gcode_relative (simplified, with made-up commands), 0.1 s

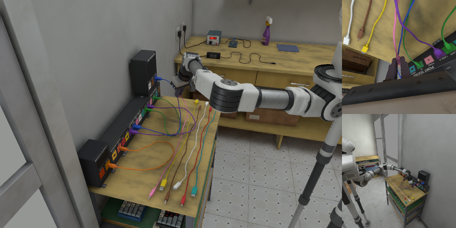R 816 -217 99, 31 -24 -92, 61 79 0, 10. Base. Camera 525 847 721, 25 -79 -56, -96 -29 -2

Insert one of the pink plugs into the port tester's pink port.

G91 G1 X8.7 Y5.2 Z-1.6 A0.1 B-0.2 C5.5 S0.4
